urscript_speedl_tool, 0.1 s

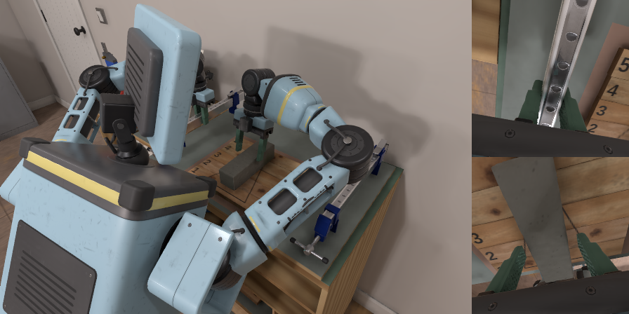R 8 507 673, -16 97 -19, 75 0 -66, 71. L -154 512 888, 0 100 0, 75 0 -66, 23. Base. Camera 612, -4 61 79, 100 6 0

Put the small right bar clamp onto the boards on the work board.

speedl(in_tool([0.069, 0.231, -0.124, -0.02, 0.37, -0.08]), a=5) # right
rq_move(128) # right
speedl(in_tool([-0.124, 0.246, -0.002, 0.00, 0.00, 0.00]), a=5) # left
rq_move(255) # left
set_base([0.000, 0.000, 0.00])
